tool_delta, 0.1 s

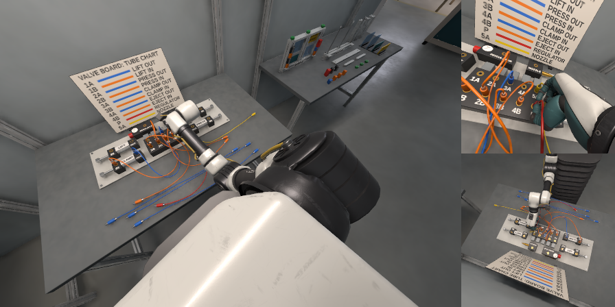R -265 621 502, -23 97 -11, -42 0 91, 3, tips 17 30 106, 19 53 108, 6 44 74, -10 40 66, -21 39 60. Base. Head -45 60. Camera 695, 0 87 50, 100 0 0

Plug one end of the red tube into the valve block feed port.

R500500501500500500498t500502499i501497498m500500501r500500500l500500500 B500500500
